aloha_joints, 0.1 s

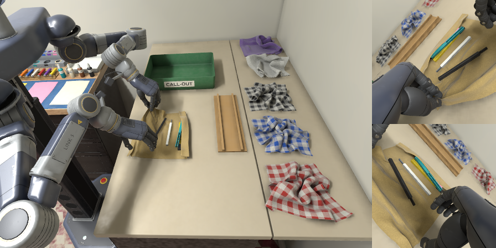R joints 54 76 -83 133 52 -86 60, 386 -127 52, 0 0 -100, 97 25 0, 54, tips 15 12 124, 21 81 125, 4 81 125, -13 82 122, -28 84 109. L joints 39 78 -83 128 50 -90 69, 392 72 51, 0 0 -100, -96 26 0, 0, tips 14 -40 125, 21 -51 126, 2 -50 125, -13 -47 122, -28 -49 109. Torso joints 561. Base. Camera 602 -637 641, -7 71 -70, 100 4 -7
[0.672, 1.366, -1.455, 2.240, 0.866, -1.577, 1.206, 0.00, 0.014, -0.040, 0.125, 0.021, -0.051, 0.126, 0.002, -0.050, 0.125, -0.013, -0.047, 0.122, -0.028, -0.049, 0.109, 0.946, 1.330, -1.449, 2.324, 0.908, -1.503, 1.043, 0.57, 0.015, 0.012, 0.124, 0.021, 0.081, 0.125, 0.004, 0.081, 0.125, -0.013, 0.082, 0.122, -0.028, 0.084, 0.109, 0.561, 0.000, 0.000, 0.000]

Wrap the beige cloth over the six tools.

[0.672, 1.366, -1.455, 2.240, 0.866, -1.578, 1.206, 0.00, 0.021, -0.081, 0.102, 0.018, -0.027, 0.114, 0.005, -0.040, 0.120, -0.013, -0.048, 0.122, -0.028, -0.049, 0.109, 0.945, 1.327, -1.456, 2.327, 0.900, -1.503, 1.048, 0.57, 0.015, 0.012, 0.125, 0.021, 0.081, 0.125, 0.004, 0.081, 0.125, -0.012, 0.082, 0.122, -0.028, 0.084, 0.109, 0.561, 0.000, 0.000, 0.000]
